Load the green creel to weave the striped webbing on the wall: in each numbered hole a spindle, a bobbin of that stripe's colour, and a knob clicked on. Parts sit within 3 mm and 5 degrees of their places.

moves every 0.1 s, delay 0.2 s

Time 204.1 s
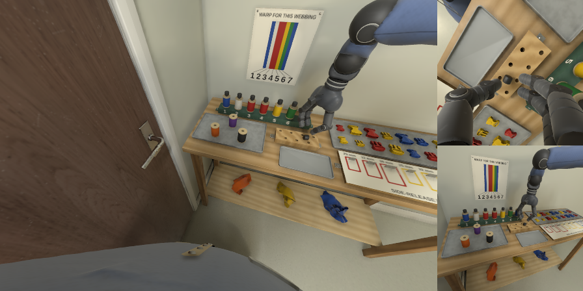C549 R598605373500600500470500595032t500472676i515526678m485526678e665494291

hold
R500510497500501500500e500500500
R501521496500502500500e499497500
R501525496e500503502
R500522498e502510504
R500517499
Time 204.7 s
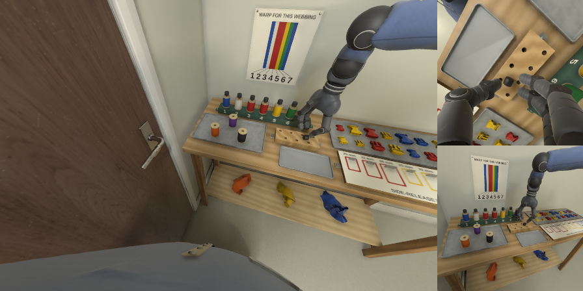C549 R598610372499600499471500596032t500472676i515526678m485526678e664493292

R499511499
R498506499
R498503499
hold
hold
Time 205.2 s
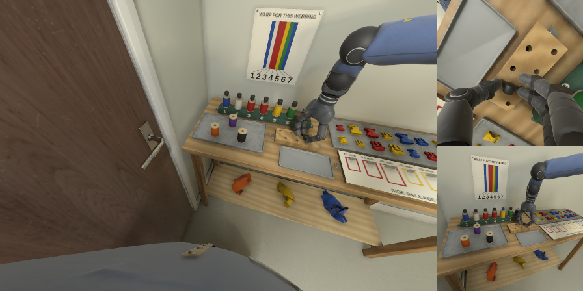C549 R599618372499600499471500596032t500472676i515526678m485526678e665496293

Ri500501500
hold
R500499499
hold
R500499499
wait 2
Rt500508500i500492500
Rt500502500i500499500m500498500
Rt500504499i500497499m500495499
Rt500505497i500497498m500492498
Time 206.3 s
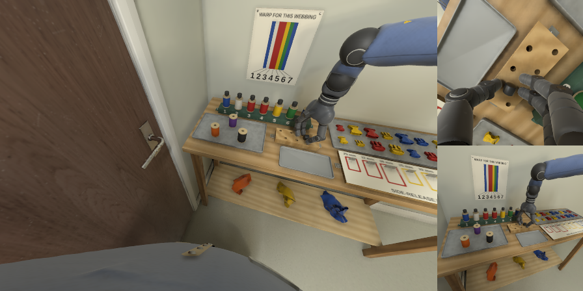C549 R599619372499600500471500596031t500473676i515526678m485527678e665497293

Rt500506497i500495498
hold
hold
hold
R500498499
